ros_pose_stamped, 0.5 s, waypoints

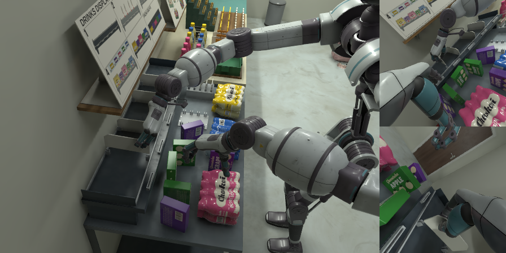R 834 273 229, 45 13 -88, -4 99 12, 0, tips 20 48 153, 28 66 154, 5 67 154. L 562 407 308, 0 2 -100, -94 35 0, 119, tips 21 14 152, 30 -130 154, 6 -130 154. Base. Camera 562 1095 1089, 8 -74 -67, -99 -15 5
right_pose: {position: {x: 0.8339, y: 0.2733, z: 0.2293}, orientation: {x: -0.006, y: 0.970, z: 0.065, w: 0.233}}
right_gripper: {position: 0.0000}
right_thumb: {thumb_x: 0.0203, thumb_y: 0.0482, thumb_z: 0.1525}
right_index: {index_x: 0.0283, index_y: 0.0656, index_z: 0.1541}
right_middle: {middle_x: 0.0053, middle_y: 0.0668, middle_z: 0.1540}
left_pose: {position: {x: 0.5619, y: 0.4071, z: 0.3078}, orientation: {x: -0.572, y: 0.820, z: 0.006, w: 0.005}}
left_gripper: {position: 0.1190}
left_thumb: {thumb_x: 0.0214, thumb_y: 0.0135, thumb_z: 0.1519}
left_index: {index_x: 0.0299, index_y: -0.1296, index_z: 0.1536}
left_middle: {middle_x: 0.0058, middle_y: -0.1301, middle_z: 0.1545}
base: {forward: 0.0000, left: 0.0000, turn_left: 0.000}

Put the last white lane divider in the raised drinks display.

right_pose: {position: {x: 0.8362, y: 0.2743, z: 0.2105}, orientation: {x: 0.001, y: 0.964, z: 0.076, w: 0.254}}
right_thumb: {thumb_x: 0.0235, thumb_y: 0.0822, thumb_z: 0.1366}
right_index: {index_x: 0.0287, index_y: 0.0436, index_z: 0.1441}
right_middle: {middle_x: 0.0060, middle_y: 0.0568, middle_z: 0.1491}
left_pose: {position: {x: 0.5620, y: 0.4070, z: 0.3084}, orientation: {x: -0.572, y: 0.820, z: 0.006, w: 0.005}}
